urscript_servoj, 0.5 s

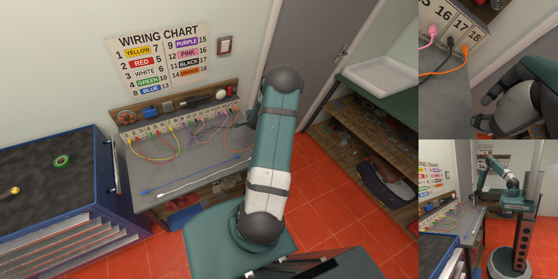R joints 30 47 111 -28 -5, 586 -288 82, 18 -16 -97, 87 -43 23, 8, tips 15 31 125, 16 63 126, 6 44 74. Torso joints 705. Base. Camera 10 150 828, 57 -19 -80, -32 -95 0
servoj([0.5221, 0.8190, 1.9364, -0.4961, -0.0793])
rq_move(235)
set_thumb([0.015, 0.031, 0.125])
set_index([0.016, 0.063, 0.126])
set_middle([0.006, 0.044, 0.074])
set_torso([0.705])
set_base([0.000, 0.000, 0.0000])

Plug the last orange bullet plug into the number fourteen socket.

servoj([0.5419, 0.7981, 2.1811, -0.7093, -0.8180])
set_index([0.015, 0.063, 0.126])
set_base([0.000, 0.000, 0.0003])
